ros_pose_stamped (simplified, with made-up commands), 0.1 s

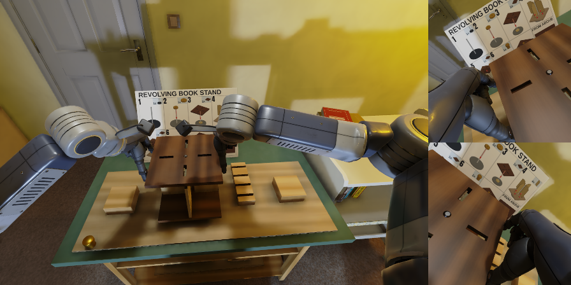R 523 -53 214, 2 0 -100, 100 0 2, 60, tips 11 -4 125, 13 98 125, 6 43 72, -10 41 64, -21 39 58. L 510 152 214, 2 -20 -98, -100 0 -2, 61, tips 12 5 125, 13 -99 126, 6 -44 73, -10 -40 65, -21 -39 59. Base. Camera 119 -5 606, 76 -5 -64, -7 -100 0
right_pose: {position: {x: 0.5228, y: -0.0530, z: 0.2137}, orientation: {x: 0.709, y: 0.706, z: 0.005, w: 0.007}}
right_gripper: {position: 0.0598}
right_thumb: {thumb_x: 0.0112, thumb_y: -0.0043, thumb_z: 0.1246}
right_index: {index_x: 0.0132, index_y: 0.0976, index_z: 0.1253}
right_middle: {middle_x: 0.0059, middle_y: 0.0433, middle_z: 0.0722}
right_ring: {ring_x: -0.0096, ring_y: 0.0407, ring_z: 0.0644}
right_little: {little_x: -0.0214, little_y: 0.0392, little_z: 0.0583}
left_pose: {position: {x: 0.5102, y: 0.1521, z: 0.2135}, orientation: {x: 0.705, y: -0.702, z: 0.078, w: 0.067}}
left_gripper: {position: 0.0607}
left_thumb: {thumb_x: 0.0119, thumb_y: 0.0045, thumb_z: 0.1249}
left_index: {index_x: 0.0126, index_y: -0.0987, index_z: 0.1256}
left_middle: {middle_x: 0.0064, middle_y: -0.0437, middle_z: 0.0732}
left_ring: {ring_x: -0.0098, ring_y: -0.0401, ring_z: 0.0648}
left_little: {little_x: -0.0213, little_y: -0.0391, little_z: 0.0586}
base: {forward: 0.0000, left: 0.0000, turn_left: 0.000}

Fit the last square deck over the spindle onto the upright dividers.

right_pose: {position: {x: 0.5223, y: -0.0503, z: 0.2138}, orientation: {x: 0.707, y: 0.707, z: 0.007, w: 0.007}}
right_gripper: {position: 0.0606}
right_thumb: {thumb_x: 0.0150, thumb_y: -0.0044, thumb_z: 0.1249}
right_index: {index_x: 0.0151, index_y: 0.0982, index_z: 0.1256}
right_middle: {middle_x: 0.0058, middle_y: 0.0433, middle_z: 0.0721}
right_ring: {ring_x: -0.0097, ring_y: 0.0407, ring_z: 0.0642}
right_little: {little_x: -0.0210, little_y: 0.0392, little_z: 0.0591}
left_pose: {position: {x: 0.5095, y: 0.1488, z: 0.2137}, orientation: {x: 0.702, y: -0.704, z: 0.080, w: 0.067}}
left_gripper: {position: 0.0610}
left_thumb: {thumb_x: 0.0162, thumb_y: 0.0042, thumb_z: 0.1245}
left_index: {index_x: 0.0157, index_y: -0.0990, index_z: 0.1257}
left_middle: {middle_x: 0.0064, middle_y: -0.0437, middle_z: 0.0736}
left_ring: {ring_x: -0.0099, ring_y: -0.0402, ring_z: 0.0653}
left_little: {little_x: -0.0210, little_y: -0.0391, little_z: 0.0586}
base: {forward: 0.0000, left: -0.0001, turn_left: 0.000}
